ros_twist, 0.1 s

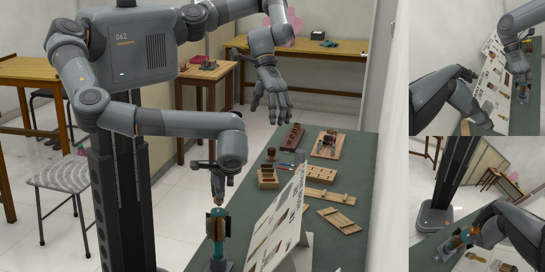R 510 -9 252, -5 -1 -100, -82 57 3, 19, tips 17 28 124, 25 64 125, 6 64 124, -14 43 56. L 472 192 434, -3 -16 -99, -98 18 0, 96, tips 17 13 122, 29 -106 123, 6 -107 125, -18 -107 121. Base. Camera 1329 -672 885, -73 55 -39, 61 80 -1

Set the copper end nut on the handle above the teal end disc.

right_twist: {linear: {x: 0.000, y: 0.000, z: 0.000}, angular: {x: 0.00, y: 0.00, z: 0.00}}
right_gripper: {position: 0.004}
right_thumb: {thumb_x: 0.000, thumb_y: 0.000, thumb_z: 0.000}
right_index: {index_x: 0.000, index_y: 0.000, index_z: 0.000}
right_middle: {middle_x: 0.000, middle_y: 0.000, middle_z: 0.000}
right_ring: {ring_x: 0.000, ring_y: 0.000, ring_z: 0.000}
left_twist: {linear: {x: 0.000, y: 0.000, z: 0.000}, angular: {x: 0.00, y: 0.00, z: 0.00}}
left_gripper: {position: 0.096}
left_thumb: {thumb_x: 0.000, thumb_y: 0.000, thumb_z: 0.000}
left_index: {index_x: 0.000, index_y: 0.000, index_z: 0.000}
left_middle: {middle_x: 0.000, middle_y: 0.000, middle_z: 0.000}
left_ring: {ring_x: 0.000, ring_y: 0.000, ring_z: 0.000}
cmd_vel: {linear: {x: 0.000, y: 0.000}, angular: {z: 0.00}}
